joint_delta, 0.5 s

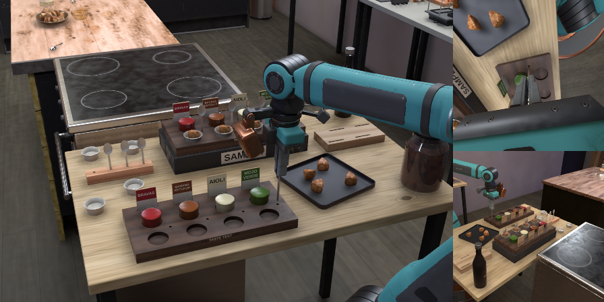R joints -20 -33 128 1 83 -64, 313 97 933, 1 3 -100, -99 11 -1, 4. Camera -599 651 1587, 79 -36 -50, -42 -91 0

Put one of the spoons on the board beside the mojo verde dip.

R500500529500470500501
